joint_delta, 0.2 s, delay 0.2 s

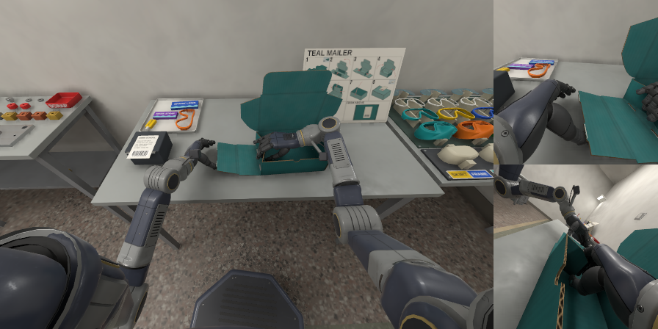R joints 8 51 -18 49 82 -95 -84, 549 -13 19, -6 50 -86, -13 85 51, 15, tips 16 39 122, 20 79 125, 4 59 125, -12 64 122, -28 105 102. L joints 79 18 -79 112 26 -49 42, 534 179 29, 45 -56 -70, -88 -41 -23, 96, tips 16 8 123, 21 -105 125, 5 -106 125, -13 -107 122, -28 -103 103. Torso joints 411. Base. Head 7 51. Camera 107 9 517, 63 7 -78, 11 -99 0

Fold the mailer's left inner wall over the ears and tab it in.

R498497499492497501497497t500498501i500493499m500496500r500499500l500498501 L497501502500498499503500t501500500i500498499m500500500l499498499 B500500500
